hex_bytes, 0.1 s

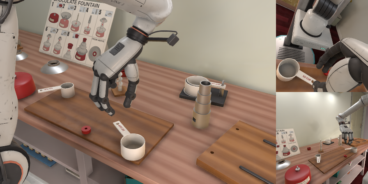R -59 426 662, 1 100 0, -86 1 -50, 35, tips 21 38 176, 34 95 177, 9 95 178, -14 57 94, -31 55 85. Base. Camera 553, 0 50 87, 100 0 0

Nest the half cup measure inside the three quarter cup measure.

7FA80887D800800800BE5800800800800800800800800800800800800800800800800800800
